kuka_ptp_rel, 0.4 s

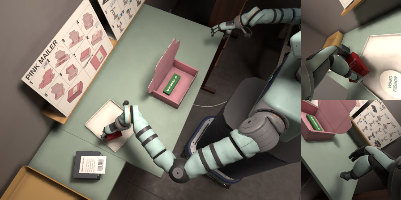R joints 7 66 -13 134 64 -66 45, 398 -256 149, 16 7 -98, 89 41 17, 49, tips 13 8 104, 18 70 106, 3 70 105. L joints 33 57 -24 85 58 -102 108, 528 481 97, 0 0 -100, -53 -85 0, 65, tips 12 1 106, 17 -77 106, 3 -77 105. Torso joints 301. Base. Camera 215 633 1178, 23 -33 -92, -81 -59 1

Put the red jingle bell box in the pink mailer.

R: PTP_REL {A1 0.03, A2 0.10, A3 0.09, A4 0.04, A5 0.12, A6 -0.01, A7 0.03}
R: GRIP(49.8)
L: PTP_REL {A1 -3.29, A2 4.91, A3 -0.39, A4 9.94, A5 2.71, A6 7.03, A7 -11.05}
L: GRIP(50.1)
